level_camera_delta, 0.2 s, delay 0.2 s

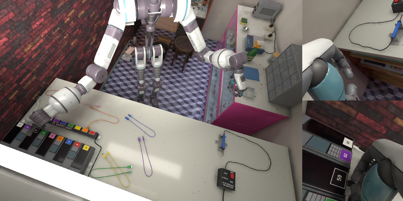R -738 1043 375, -10 100 -2, -90 -8 44, 0, tips 21 44 133, 27 70 137, 9 56 79. L 646 900 606, 1 100 0, -54 1 84, 2, tips 24 -42 133, 27 -75 135, 9 -54 93. Base. Camera 1102, 4 86 50, 100 -5 0

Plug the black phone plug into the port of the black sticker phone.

R499500495500500500501t506518490i505480487m500500500 L500501499500500500501t500500500i499500499m500500501 B500500500
